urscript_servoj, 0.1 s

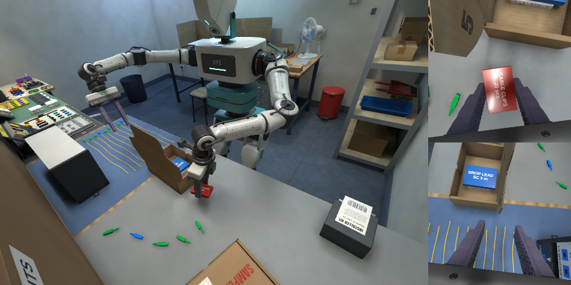R joints 102 40 -100 58 -54 80 -70, 606 -221 230, 7 50 -86, 100 -8 3, 52. L joints 71 34 -67 68 78 -88 -44, 586 221 69, 4 -17 -98, -96 -27 0, 49. Torso joints 360. Base. Camera 900 610 660, -58 -54 -60, -62 78 -11
servoj([1.7844, 0.6901, -1.7460, 1.0158, -0.9353, 1.3964, -1.2140]) # right
rq_move(151) # right
servoj([1.2366, 0.5905, -1.1655, 1.1873, 1.3598, -1.5329, -0.7703]) # left
rq_move(158) # left
set_torso([0.360])
set_base([0.000, 0.000, 0.0000])

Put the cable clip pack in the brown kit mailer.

servoj([1.7850, 0.6919, -1.7461, 1.0189, -0.9357, 1.3955, -1.2130]) # right
servoj([1.2519, 0.6032, -1.1536, 1.2242, 1.3617, -1.5581, -0.7029]) # left
rq_move(165) # left
set_base([0.000, 0.000, 0.0003])
